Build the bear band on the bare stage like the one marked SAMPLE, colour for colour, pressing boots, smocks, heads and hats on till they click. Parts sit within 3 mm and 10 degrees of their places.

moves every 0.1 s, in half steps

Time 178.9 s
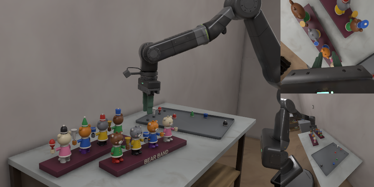C513 R508575508500600500464500593033e590473500

R513490605500500500503
R513500607
R513506605
R514514604
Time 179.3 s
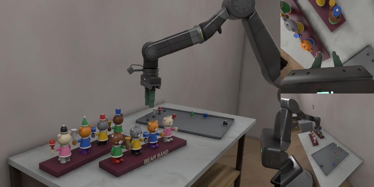C513 R511576531500600499464501593034e590473511

R513518602
R512520603
R512522603
R513522602
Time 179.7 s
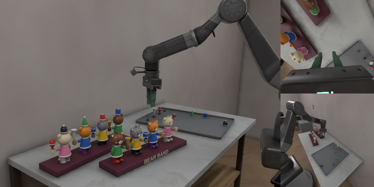C513 R513581554500600499464501593034e588476522

R513520602
R512520603
R512520603
R513522600
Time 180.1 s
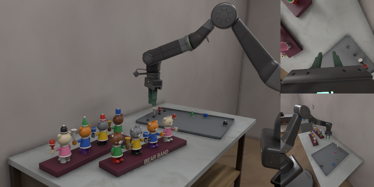C513 R516586577500600499464501593034e585481534

R513522600
R511522601
R512522603
R513520602
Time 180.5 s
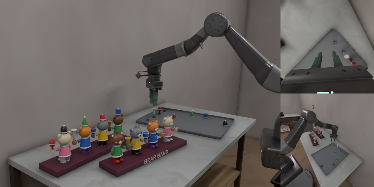C513 R518591600500600499464501593034e582489547

R512520599
R511524592
R510526582
R506526555
